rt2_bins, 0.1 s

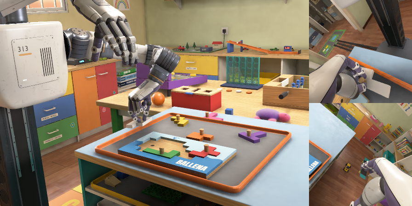R 609 -124 338, 0 0 -100, 100 0 0, 96, tips 15 -12 123, 21 106 124, 4 106 125, -13 107 122, -28 104 102. L 394 204 73, 0 0 -100, 54 84 0, 6, tips 15 -35 124, 24 -57 125, 7 -56 125, -10 -41 61, -21 -40 55. Camera 1130 -653 431, -59 76 -26, 80 60 -6

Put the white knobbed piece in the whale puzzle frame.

0 128 128 128 128 128 128 0 128 128 128 128 128 128 128 128 128 128 128 128 128 128 128 131 126 131 128 128 149 255 128 128 128 128 128 128 128 128 128 128 127 127 128 128 128
